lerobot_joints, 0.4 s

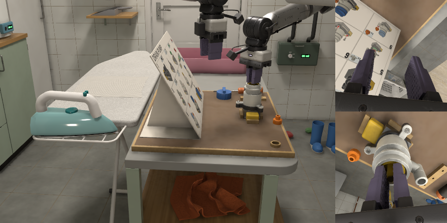R joints 55 38 -97 116 -128 77 -5, 353 -130 156, 0 1 -100, 100 -4 -1, 10. L joints 75 31 -102 124 69 -82 -15, 359 81 278, 0 0 -100, -94 35 0, 46. Torso joints 602. Base. Camera -378 854 523, 72 -59 -38, -64 -77 -1
{"right_j1.pos": 54.8, "right_j2.pos": 38.2, "right_j3.pos": -96.8, "right_j4.pos": 115.8, "right_j5.pos": -127.8, "right_j6.pos": 77.3, "right_j7.pos": -4.6, "right_grip.pos": 11, "left_j1.pos": 75.4, "left_j2.pos": 31.1, "left_j3.pos": -101.6, "left_j4.pos": 124.3, "left_j5.pos": 68.6, "left_j6.pos": -81.9, "left_j7.pos": -14.6, "left_grip.pos": 49, "t1.pos": 601.9, "forward.pos": 0.0, "left.pos": 0.0, "turn_left.pos": 0.0}

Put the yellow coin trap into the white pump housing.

{"right_j1.pos": 54.4, "right_j2.pos": 38.1, "right_j3.pos": -96.9, "right_j4.pos": 115.2, "right_j5.pos": -128.1, "right_j6.pos": 76.9, "right_j7.pos": -4.8, "right_grip.pos": 24, "left_j1.pos": 75.4, "left_j2.pos": 31.1, "left_j3.pos": -101.6, "left_j4.pos": 124.3, "left_j5.pos": 68.6, "left_j6.pos": -81.9, "left_j7.pos": -14.6, "left_grip.pos": 49, "t1.pos": 601.8, "forward.pos": 0.0, "left.pos": 0.0, "turn_left.pos": 0.0}
